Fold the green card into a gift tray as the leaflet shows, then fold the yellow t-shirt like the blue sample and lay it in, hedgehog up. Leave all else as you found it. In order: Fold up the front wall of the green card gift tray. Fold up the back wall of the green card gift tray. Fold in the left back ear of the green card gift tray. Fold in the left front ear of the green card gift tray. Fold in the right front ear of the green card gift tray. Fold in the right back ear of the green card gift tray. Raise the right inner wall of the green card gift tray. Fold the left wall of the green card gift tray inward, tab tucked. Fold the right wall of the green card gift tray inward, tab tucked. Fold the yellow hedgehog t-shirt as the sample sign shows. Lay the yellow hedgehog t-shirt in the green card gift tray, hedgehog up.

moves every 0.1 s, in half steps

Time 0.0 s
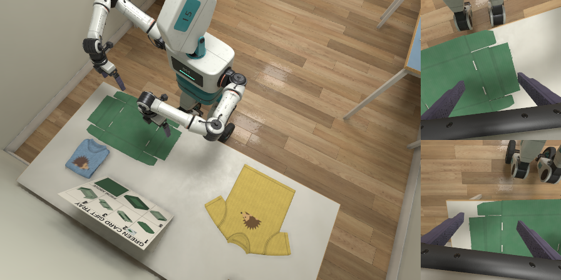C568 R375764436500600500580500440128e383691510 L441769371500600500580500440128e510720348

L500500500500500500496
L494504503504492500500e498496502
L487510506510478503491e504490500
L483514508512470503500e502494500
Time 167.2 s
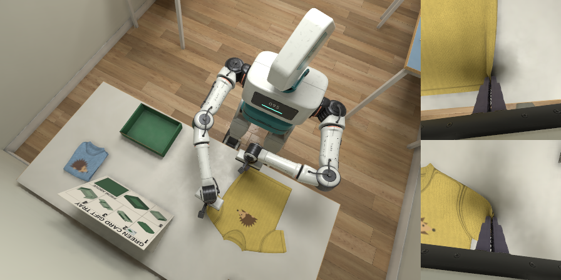C568 R508798278503600494415505552003e499720356 L557799326504600498411505546003e620715295

hold
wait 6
R504478500504502500500 L504486497503502504500
R510452501506502501500 L509470495505502509500
R512436500506502501500 L511460495505502511500
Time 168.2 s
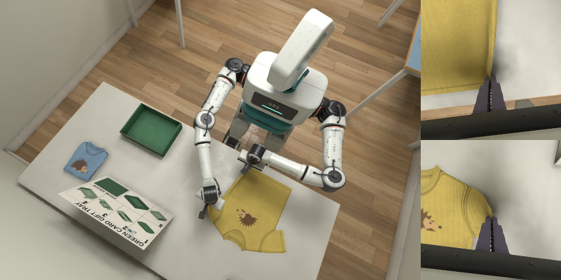C568 R510792278503600497415504553003e500718355 L559794325500600500412500547003e624714294

R510436503504504500500 L510458497505504509500
R510438503502506498500 L511460495503506504500
R505438505500506496500 L511460495501508504500
R505438507499508496500 L513460496501510504500
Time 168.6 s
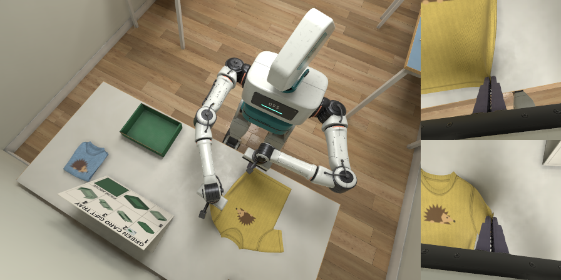C568 R511778279504600498418505557003e501711355 L561785324495600502414495551003e632710293

R505438509499508496500 L513460496501510504500e528478500
R505438511499510496500 L512460498502512502500e522480501
R502438512499512494500 L510460497501514504500e524484501
R502438512501514494500 L513460496501514504500e528484502
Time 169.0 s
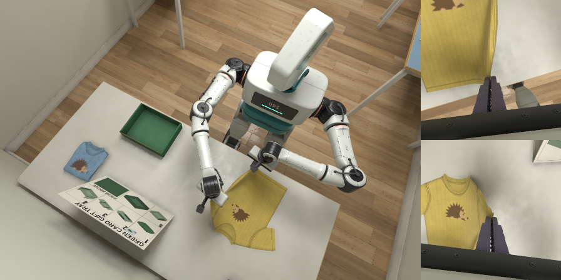C568 R512764282507600496423509563003e497704358 L564776323492600504420491559003e638706293

R504438515501514494500 L512460498501516504500
R504440517500516496500 L512460498501518504500
R502442518500518496500 L512460498501518504500
R503442521499518494500 L514460498500520504500
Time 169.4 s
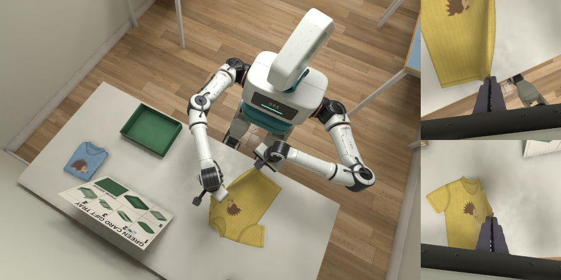C568 R513751285510599494432511572003e495697362 L566767323489599505429488569003e644703293

R503444521499518494500 L512464498500520504500
R502466512 L506478499
R502490502502504498500
hold
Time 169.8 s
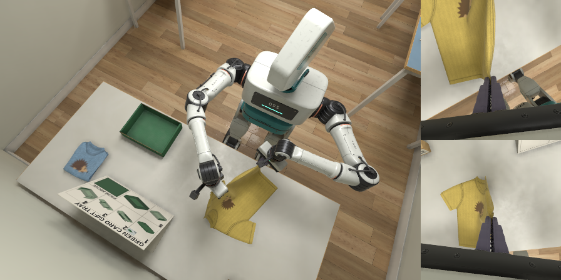C568 R513745287512599494437513577003e493693364 L568763322488599506434488574003e647702294

hold
hold
L500500500500502502500
hold
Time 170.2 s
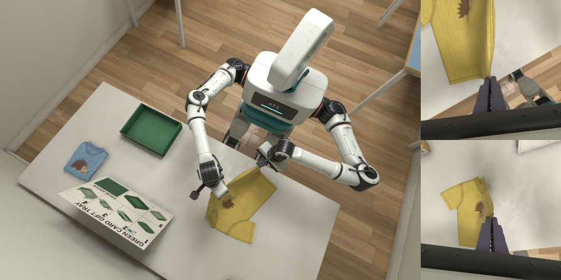C568 R514745287512599494437512577003e493694364 L568763322488599506434487574003e647702294

L500500500500500500500
hold
hold
hold
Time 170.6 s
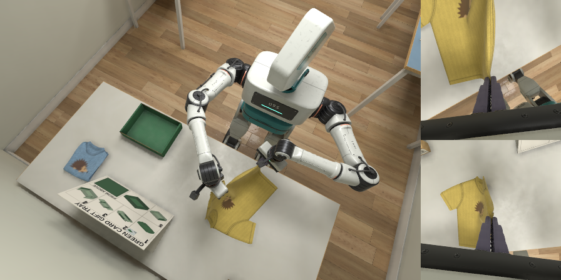C568 R514745287512599494437513577003e493694364 L568763322488599506434488574003e647702294

hold
hold
hold
R500476512500510498500 L508482499500512502500
R503452523500520496500e487470523 L514464500499522506500
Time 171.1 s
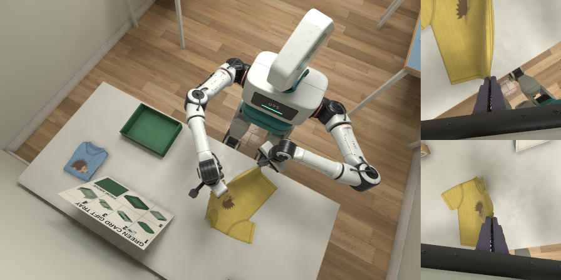C568 R514742289513599493441513580003e492693365 L569761322487599507439487578003e648702294

R505444527501522494500e487466527 L516456500499526508500
R503450527501524492500 L516456498499526506500
R502454529503524492500 L516458498499526506500
R502454534503524492500 L516458500499528506500
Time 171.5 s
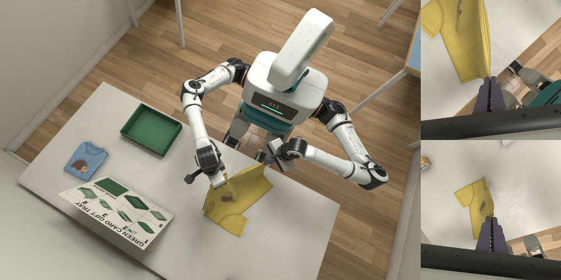C568 R514731295516598491457515589003e489686371 L572751322483598509456485589003e654700295

R501454542503524492500 L516460500497528506500
R498458548503526492500 L516460500497528506500
R497462554503526492500 L516460502497526506500
R501462559503524492500 L516462502497526508500
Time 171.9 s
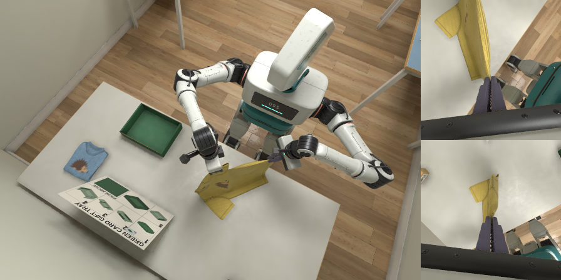C568 R514722306520597489476516596003e482682380 L576742322480597510476485596003e658699296

R504460561505524493500 L516462502497528508500
R508460562505524493500 L518462500497528508500
R510464562505524493500 L518464500497526508500
R512464562505522491500 L518464502497526508500
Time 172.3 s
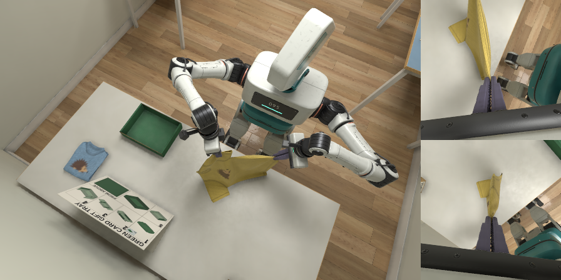C568 R516713320523596487495514599003e476679391 L580734322476596512497487599003e663699297

R517464561505522491500 L518464502495526505500
R521464559505522493500 L518466504495524507500e515492508
R523466557505520493500 L518468504497524508500e519492508
R525468556503520492500 L518468504497522508500e515498506
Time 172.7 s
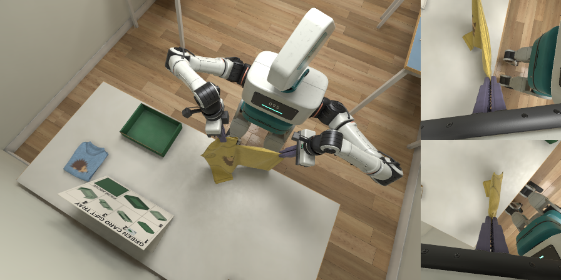C568 R521705333527595486512511599003e473676401 L584726323473595514516490598003e666698299

R524468553503520492500 L516468504497520508500e511498505
R524468553505518491500 L515468506495520507500
R524468551505516491500 L513470508497520506500
R522470549503516492500 L509472509497518506500
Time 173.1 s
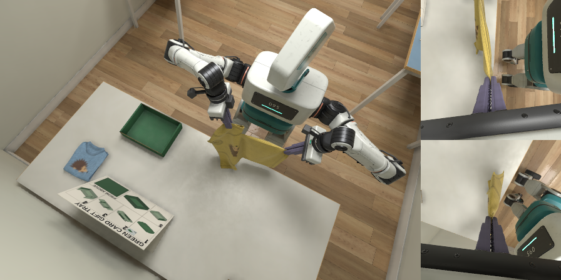C568 R526699344530594484527508596003e472674409 L587720325470594516531494595003e669697300

R520474547503514494500 L507472511497516506500
R519474545503512492500 L506474513497514508500
R517474538503510492500e502490529 L506476513499514508500
R516476534503510492500 L507476511499512506500
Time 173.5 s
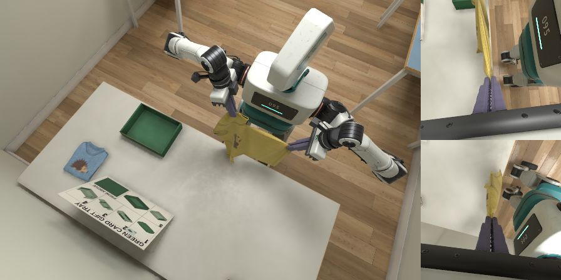C568 R530693353534593482536505593003e472673416 L588714327466592518541498591003e669696300

R516478532501508494500 L508478513499508506500
R514480530501506494500 L506482515499506506500
R513482526501504494500 L506484515501506506500
R510486519499502496500 L506486513501504504500
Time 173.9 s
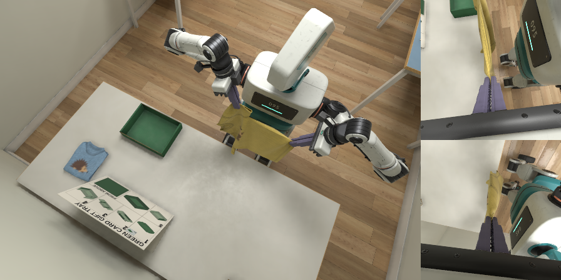C568 R533689359537591481540503592003e472672420 L590710330463591519546500589003e671696301

R507492511500502496500 L505492507502502502500
R501498504
hold
hold
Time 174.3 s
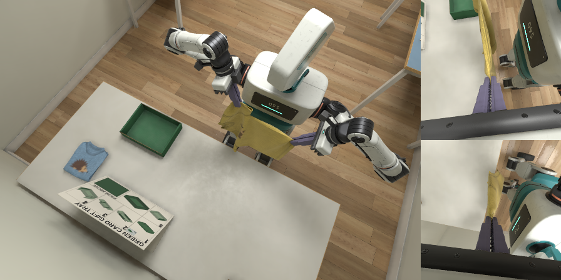C568 R533688360538591481540502591003e472672421 L590709331463591520546499589003e671696301

hold
hold
hold
hold
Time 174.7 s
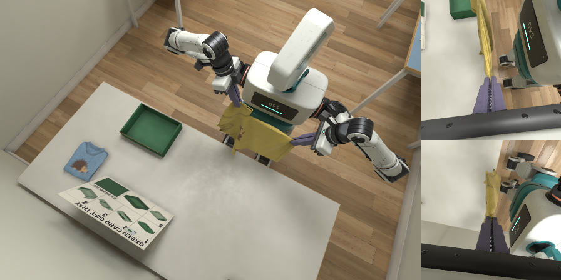C568 R533688360538591481540502591003e472672421 L590709331463591520546499589003e671696301

hold
hold
hold
hold
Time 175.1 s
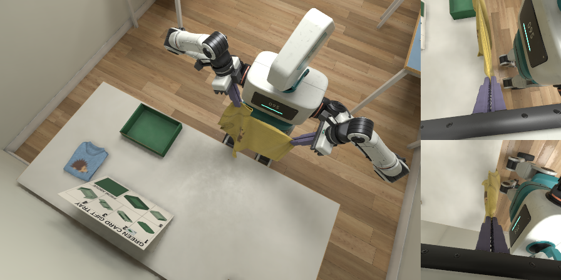C568 R533688360538591481540502591003e472672421 L590709331463591520546499589003e671696301

hold
hold
hold
hold
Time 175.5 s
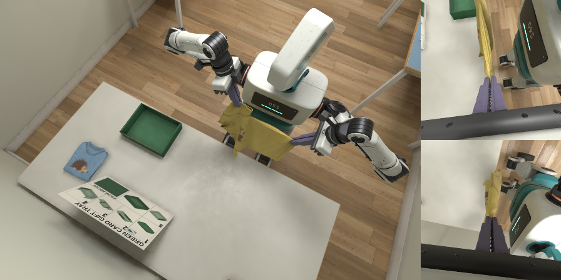C568 R533688360538591481540502591003e472672421 L590709331463591520546499589003e671696301

hold
hold
hold
hold
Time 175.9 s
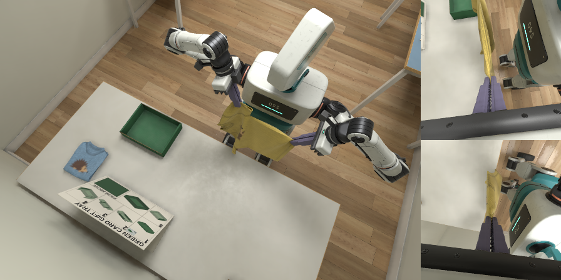C568 R533688360538591481540502591003e472672421 L590709331463591520546499589003e671696301

hold
hold
hold
hold
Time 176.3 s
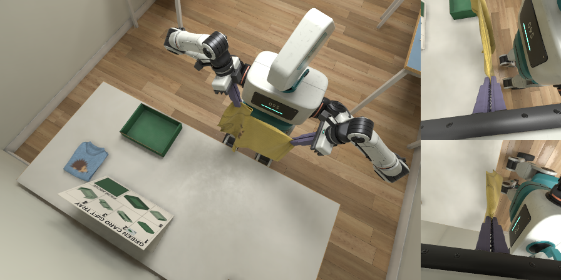C568 R533688360538591481540502591003e472672421 L590709331463591520546499589003e671696301

hold
hold
hold
hold
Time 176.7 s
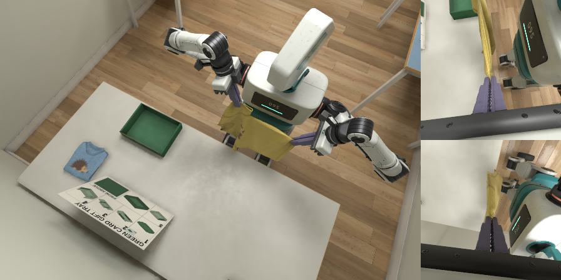C568 R533688360538591481540502591003e472672421 L590709331463591520546499589003e671696301

hold
hold
hold
hold
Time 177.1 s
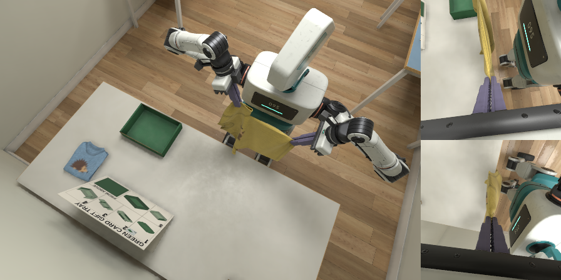C568 R533688360538591481540502591003e472672421 L590709331463591520546499589003e671696301

hold
hold
hold
hold
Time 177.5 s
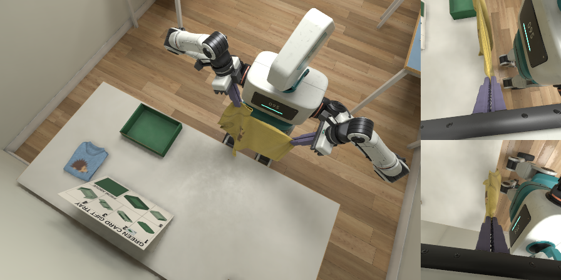C568 R533688360538591481540502591003e472672421 L590709331463591520546499589003e671696301

hold
hold
hold
hold
hold
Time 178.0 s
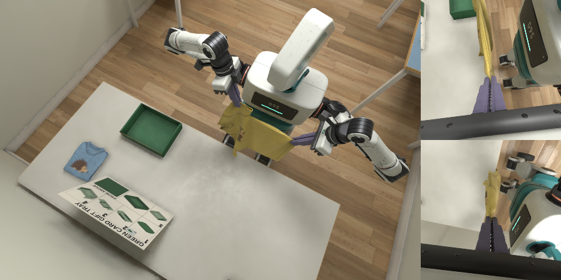C568 R533688360538591481540502591003e472672421 L590709331463591520546499589003e671696301

hold
hold
hold
hold
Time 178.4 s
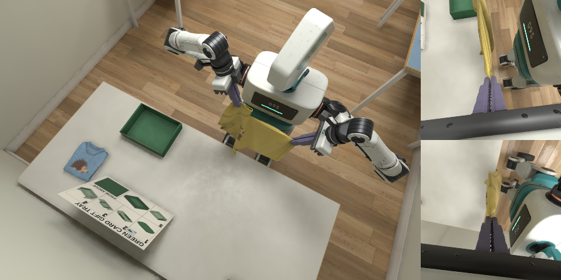C568 R533688360538591481540502591003e472672421 L590709331463591520546499589003e671696301

hold
hold
hold
hold
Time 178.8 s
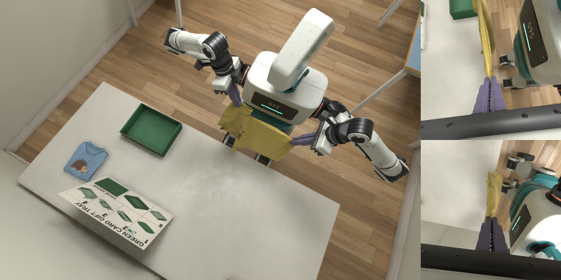C568 R533688360538591481540502591003e472672421 L590709331463591520546499589003e671696301

hold
hold
hold
hold
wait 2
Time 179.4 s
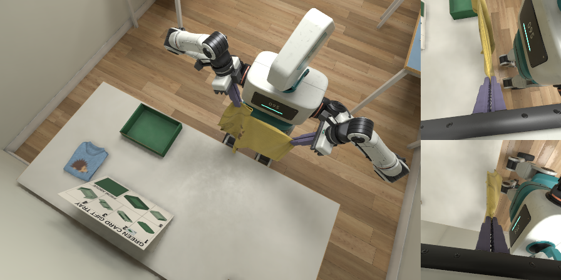C568 R533688360538591481540502591003e472672421 L590709331463591520546499589003e671696301

hold
hold
hold
hold
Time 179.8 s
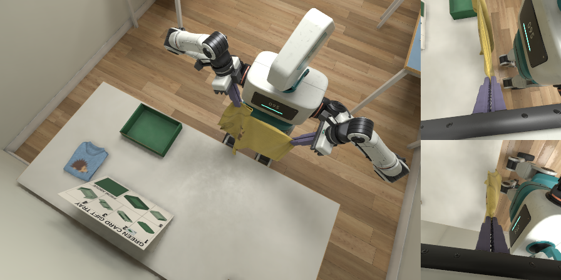C568 R533688360538591481540502591003e472672421 L590709331463591520546499589003e671696301

hold
hold
hold
hold
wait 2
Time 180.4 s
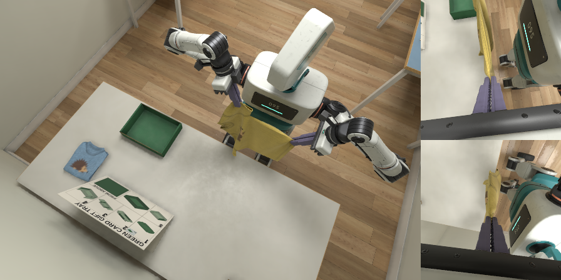C568 R533688360538591481540502591003e472672421 L590709331463591520546499589003e671696301

R494508487500500502500 L494508487498500500500
R487516474501502504500 L487516474496500498500
R484520468503502504500 L484520468497500496500
R484518468 L484520470499500496500
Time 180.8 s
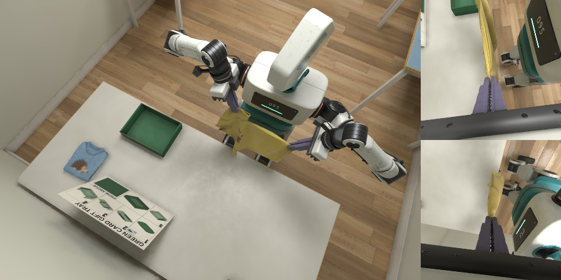C568 R531692355535592482541502591003e472672419 L587713326465592518546500589003e669697300

R484518470501502504500 L484518470499500496500
R484520470501502504500 L484520470497500496500
R484526470501502506500 L484524470495500495500
R484530470501502508500 L484530468495500495500
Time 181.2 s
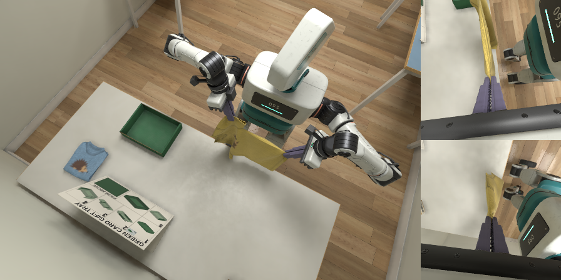C568 R527697348532593483542502591003e472673415 L584718319468593516546500589003e666698298

R484532468501502508500 L484534468493500495500
R484532468501504508500 L484534468493500495500e490502497
R484534468501504508500 L484532470493498495500
R484532468501502508500 L484532470495498495500
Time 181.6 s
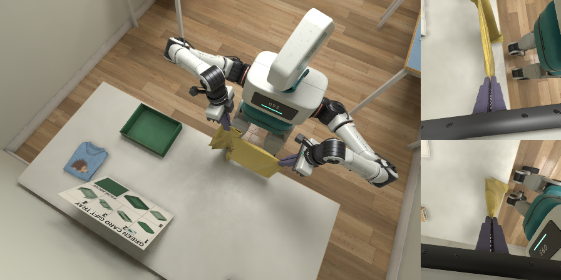C568 R524704341525595484543504590003e472674410 L580725312472595512545502589003e663700297

R484532468501502508500 L484532468495500495500
R484534468501502508500 L484534468493500495500
R484534470501502508500 L484532470493500495500
R484532470501502508500 L484532468493500495500
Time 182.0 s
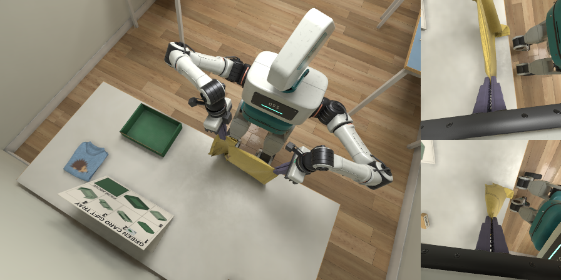C568 R520711334519597485544505590003e473675406 L577732305476597508546504589003e660702296

R484532468501502508500 L484532468493498493500
R484532468501502508500 L484532468493498493500
R484534470501504506500e506498483 L484534468495500495500
R484532468501504508500 L484534470495500495500
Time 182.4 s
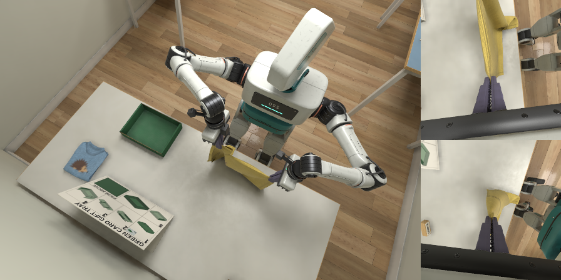C568 R516719327514598486546506589003e474675401 L573740298481598503545506589003e655704294

R484532468499502508500 L484532468492498497500
R484534470499500506500 L482532469492500497500
R482532469499502506500 L482532469494500497500
R482532467499502506500 L484532468494500497500
